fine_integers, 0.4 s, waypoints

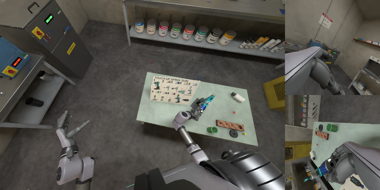R 232 -521 191, 42 -91 -2, -55 -24 -80, 25, tips 15 18 124, 23 71 126, 5 45 63, -12 43 56, -28 40 51. L 383 286 452, 78 -52 -36, -61 -76 -22, 96, tips 15 12 123, 26 -105 124, 5 -106 125, -16 -106 122, -40 -102 103. Base. Head -18 69. Camera 213 -17 958, 34 -11 -93, -31 -95 0
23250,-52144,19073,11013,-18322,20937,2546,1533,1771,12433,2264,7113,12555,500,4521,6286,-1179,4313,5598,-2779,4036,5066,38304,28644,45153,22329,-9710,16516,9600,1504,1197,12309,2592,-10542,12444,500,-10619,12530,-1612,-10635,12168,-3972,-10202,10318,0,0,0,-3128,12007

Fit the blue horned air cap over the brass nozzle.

23434,-52391,19179,8030,-21802,22880,1081,1724,3476,12131,2065,5519,12154,500,4529,6288,-1166,4273,5597,-2758,4043,5060,38327,28619,45131,22325,-9703,16519,9600,1500,1195,12310,2592,-10540,12445,500,-10616,12531,-1612,-10634,12168,-3972,-10201,10319,0,0,0,-3114,12003
